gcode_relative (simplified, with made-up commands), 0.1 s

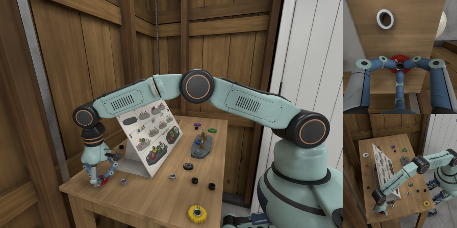R 604 247 9, 0 0 -100, 51 86 0, 20, tips 0 -17 132, 16 9 132, -17 9 132. Base. Camera 188 618 404, 33 -90 -29, -94 -34 -2

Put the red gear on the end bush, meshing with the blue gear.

G91 G1 X0.0 Y0.0 Z0.0 A0.0 B0.0 C0.0 S3.3
M100 (thumb) 0.0 4.1 -3.0
M100 (index) -5.2 -2.2 -3.9
M100 (middle) 5.1 -2.6 -3.9
